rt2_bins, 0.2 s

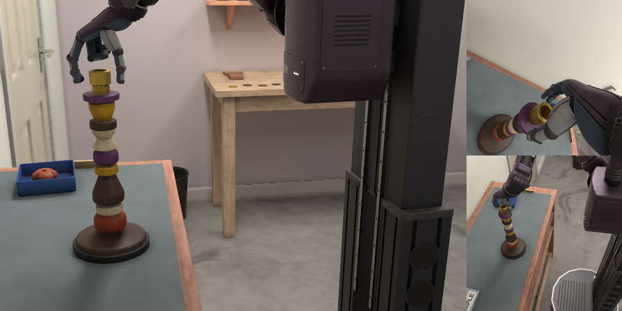R 472 32 1188, -1 0 -100, 91 -41 -1, 61, tips 12 3 105, 20 76 106, 5 76 106, -8 35 54, -18 33 49. Base. Camera 477 1033 1359, -22 -93 -30, -97 23 0

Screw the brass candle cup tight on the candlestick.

0 128 127 133 128 128 128 63 128 128 128 128 128 128 128 128 128 128 128 128 128 128 128 128 128 128
